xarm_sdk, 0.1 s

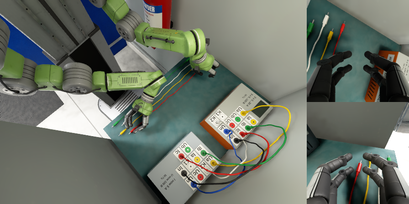R 377 -118 46, 15 -87 -47, -99 -17 0, 23, tips 18 -19 147, 18 19 147, -18 19 147, -18 -19 147. L 478 309 113, 30 35 -89, 90 19 38, 27, tips 19 22 146, 18 -21 147, -18 -21 147, -18 21 147. Base. Camera 542 -99 746, -24 19 -95, 76 65 -6
right.set_servo_cartesian([376.8, -117.9, 45.5, 179.6, -62.0, -79.9])
right.set_gripper_position(153)
right.move_thumb(18.3, -19.4, 146.7)
right.move_index(18.4, 19.3, 147.0)
right.move_middle(-18.4, 18.7, 147.2)
right.move_ring(-18.4, -18.6, 147.2)
left.set_servo_cartesian([478.4, 308.9, 112.7, 156.8, -15.2, 108.5])
left.set_gripper_position(183)
left.move_thumb(18.9, 21.7, 146.4)
left.move_index(18.4, -21.4, 146.8)
left.move_middle(-18.4, -21.5, 146.8)
left.move_ring(-18.4, 21.4, 146.9)
base.move(0.0, 0.0, 0.0)

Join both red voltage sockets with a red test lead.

right.set_servo_cartesian([378.9, -118.2, 29.9, 179.8, -61.9, -80.2])
right.set_gripper_position(119)
right.move_thumb(18.3, -18.4, 146.7)
right.move_index(18.4, 16.3, 146.0)
right.move_middle(-18.4, 15.8, 146.2)
right.move_ring(-18.4, -15.7, 146.2)
left.set_servo_cartesian([478.8, 309.2, 112.3, 156.8, -15.2, 108.5])
left.set_gripper_position(184)
left.move_thumb(18.9, 21.0, 146.4)
left.move_index(18.4, -20.8, 146.9)
left.move_middle(-18.4, -21.1, 146.8)
left.move_ring(-18.4, 21.1, 146.8)
